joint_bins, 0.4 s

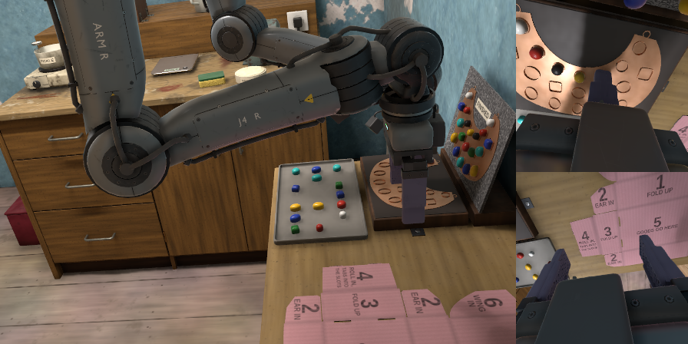R joints -10 4 -15 115 5 -104 10, 360 -172 201, 0 0 -100, 0 -100 0, 94. L joints 5 -1 -18 75 -3 -80 21, 434 115 56, 1 -1 -100, 0 -100 1, 0. Torso joints 727. Base. Camera 247 -813 609, -13 87 -48, 99 7 -13

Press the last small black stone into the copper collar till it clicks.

129 128 128 128 128 128 128 255 128 128 128 140 128 115 128 60 128 128 128 128
